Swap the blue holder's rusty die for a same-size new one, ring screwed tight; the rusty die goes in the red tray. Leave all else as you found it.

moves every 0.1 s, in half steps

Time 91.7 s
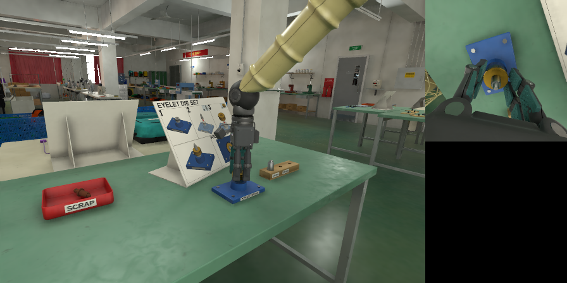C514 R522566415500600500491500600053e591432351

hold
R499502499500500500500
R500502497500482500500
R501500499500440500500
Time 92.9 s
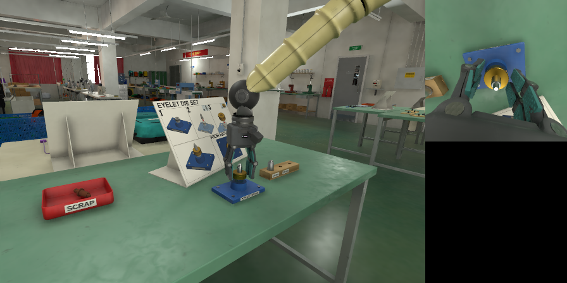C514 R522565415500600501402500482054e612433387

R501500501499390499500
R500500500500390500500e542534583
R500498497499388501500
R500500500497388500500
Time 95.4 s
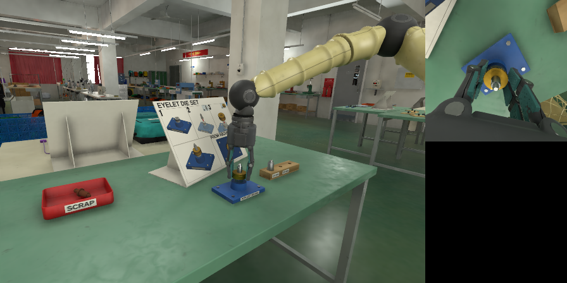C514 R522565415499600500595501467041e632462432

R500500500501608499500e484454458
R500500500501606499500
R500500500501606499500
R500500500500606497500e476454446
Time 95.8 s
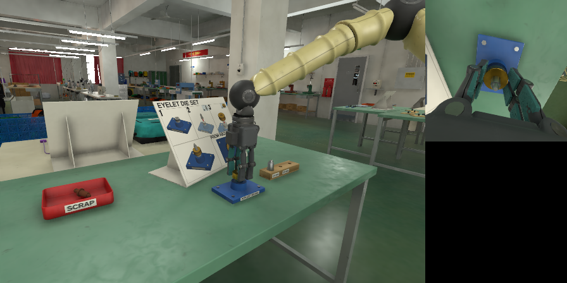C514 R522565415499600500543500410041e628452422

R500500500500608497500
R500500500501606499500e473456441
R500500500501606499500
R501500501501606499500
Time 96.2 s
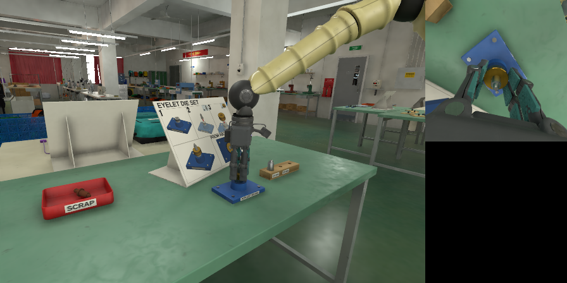C514 R522566415500600499475499403041e623443410

R501500501501606499500e464458425
R501500501503606497500e463464426
R501500501503606497500
R500500500503604497500
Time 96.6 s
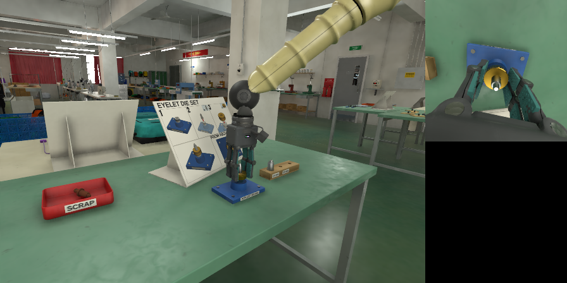C514 R522566415499600499413499451041e616435394

R500500500503604497500
R500500500503606497500e452480414
R501500501503606497500
R501500501500604497500
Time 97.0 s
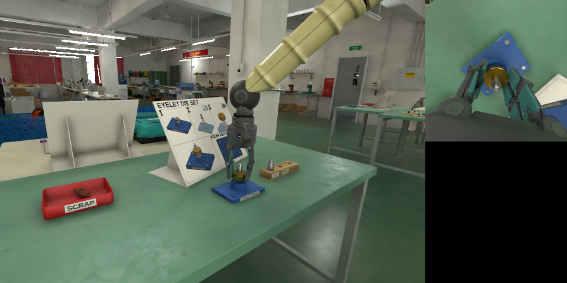C514 R522566415499600500407499537041e606431377

R500500500500604497500
R501500499502606496500e448502412
R500498500502598496500
R500498500500562497500
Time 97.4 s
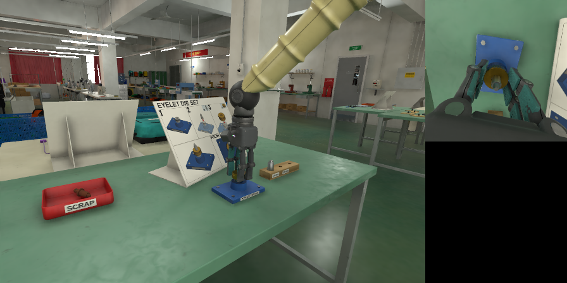C514 R522566414499600500451500587041e596431360

R500500500501524501500
hold
hold
R500500500501504499529
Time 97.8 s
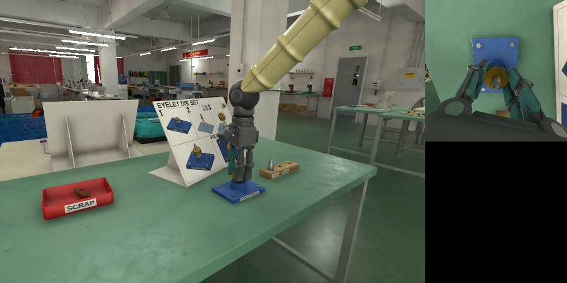C514 R522566414500600500467500594040e595431358

hold
hold
hold
R501496499
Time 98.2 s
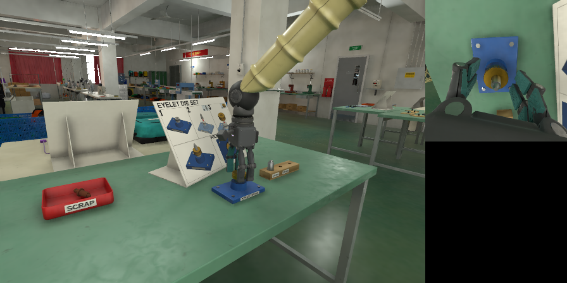C514 R522566414500600500469500595070e595431357

R501482499
R501462499500500500540
R501436499500500500540
R502416496500500500540
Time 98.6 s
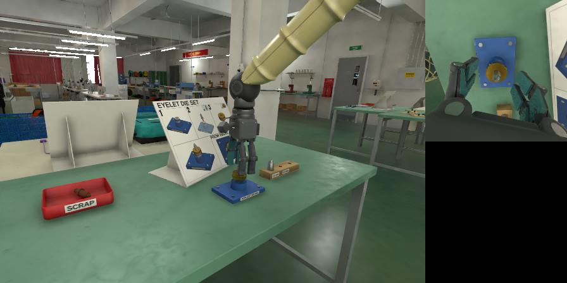C514 R522558414500600500469500595083e598428354

R506404489500500500529e547468471
R512402481
R520408474
R523418469
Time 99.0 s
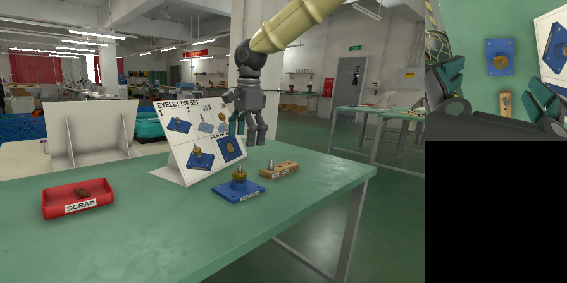C514 R525537411500600501469499595112e609421346

R518436473
R512458481
R506480492
hold
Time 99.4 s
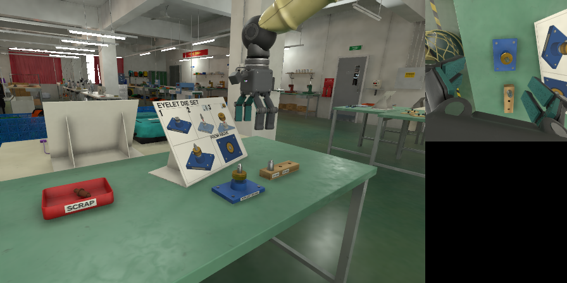C514 R528527406500600501469499595112e615418340

hold
hold
hold
R500500497
hold
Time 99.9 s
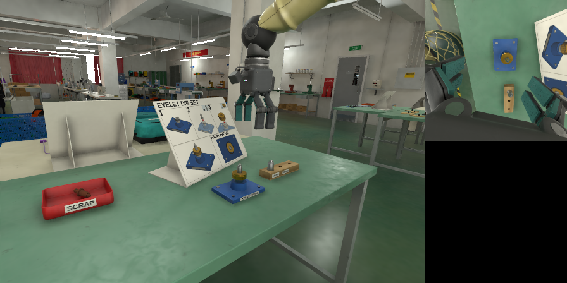C514 R528527406500600500469500595112e615418340

hold
R500500500
hold
hold
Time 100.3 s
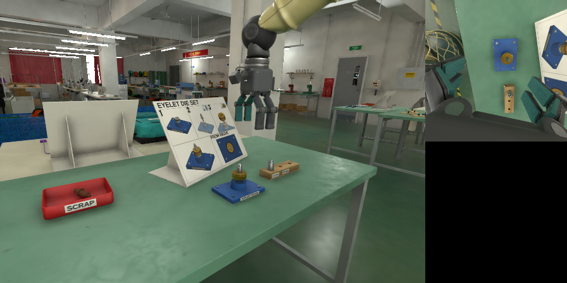C514 R528527406500600500469500595112e615418340

hold
hold
hold
hold
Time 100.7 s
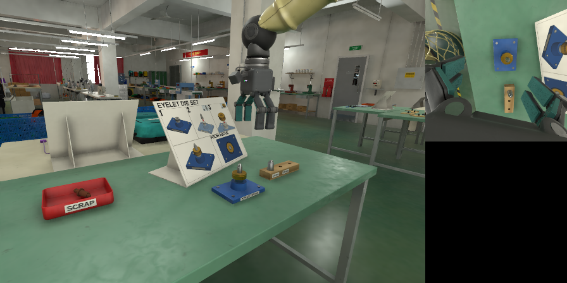C514 R528527406500600500469500595112e615418340

done
